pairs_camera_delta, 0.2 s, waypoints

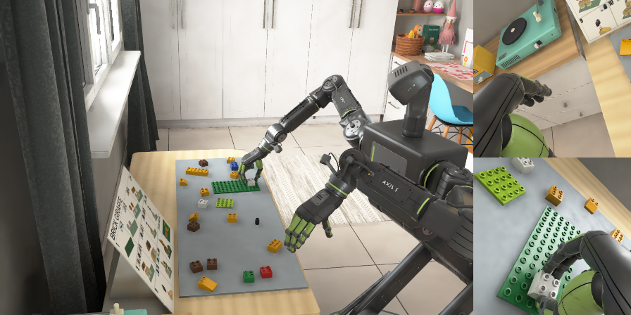R 59 90 1954, -2 91 41, -99 4 -16, 26, tips 15 27 124, 23 67 125, 7 68 125, -10 43 56, -22 42 51. L 182 204 1185, 0 92 40, 93 -15 35, 96, tips 15 12 123, 21 -106 124, 4 -106 125, -13 -107 122, -28 -104 102. Base. Camera 911, 1 -92 -40

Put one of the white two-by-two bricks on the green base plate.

R: position x=+2 y=+6 z=+3 rotation rx=-0.1 ry=+0.0 rz=+0.0 grip=-15 thumb thumb_x=+3 thumb_y=+27 thumb_z=-10 index index_x=-2 index_y=-16 index_z=-5 middle middle_x=-1 middle_y=-13 middle_z=-5 ring ring_x=+0 ring_y=+0 ring_z=+0 little little_x=+1 little_y=+0 little_z=+0 | L: position x=+0 y=+0 z=+0 | base forward=+0 left=+0 turn_left=+0.0
